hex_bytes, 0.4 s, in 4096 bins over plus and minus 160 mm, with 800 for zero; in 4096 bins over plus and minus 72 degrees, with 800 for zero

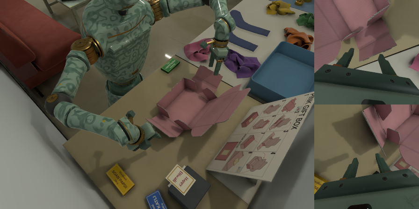R -43 697 301, 39 89 24, 79 -45 41, 52. L 263 663 671, -6 97 -25, -8 25 97, 73. Base. Camera 1597, -3 82 57, 100 3 0

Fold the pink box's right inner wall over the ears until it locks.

80080080080080080087B9A66978BB75F7845622AE800800800
